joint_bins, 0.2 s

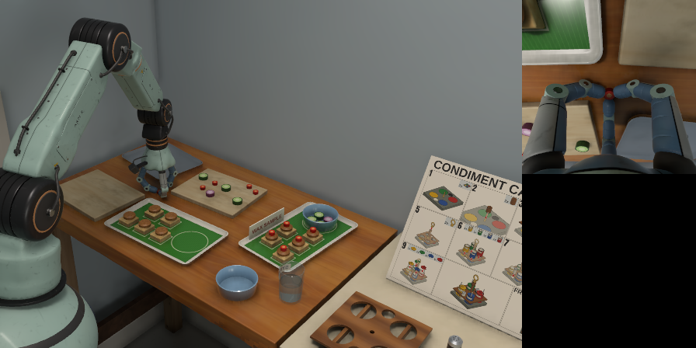R joints -19 39 93 -5 39 -37, 487 175 800, 0 0 -100, 51 86 0, 14, tips 0 -15 133, 13 8 133, -13 7 133. Torso joints 236. Base. Camera -535 -900 1663, 72 51 -48, 59 -81 3

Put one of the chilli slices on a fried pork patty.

128 128 128 128 128 128 22 128 125 128 131 129 128 131 127 128 128 128 128 128
